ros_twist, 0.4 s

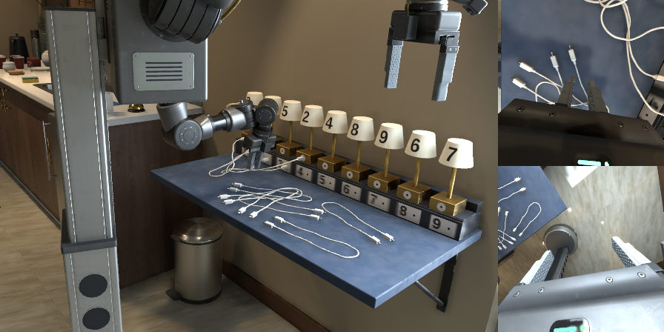R 417 -435 492, 0 0 -100, 0 -100 0, 110. L 443 334 91, -9 24 -97, 94 35 0, 25. Base. Camera -111 -1039 604, 34 88 -33, 94 -35 3

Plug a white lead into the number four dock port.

right_twist: {linear: {x: 0.000, y: 0.000, z: 0.000}, angular: {x: 0.00, y: 0.00, z: 0.00}}
right_gripper: {position: 0.110}
left_twist: {linear: {x: -0.089, y: -0.014, z: -0.015}, angular: {x: -0.09, y: -0.05, z: 0.71}}
left_gripper: {position: 0.025}
cmd_vel: {linear: {x: 0.000, y: 0.000}, angular: {z: 0.000}}
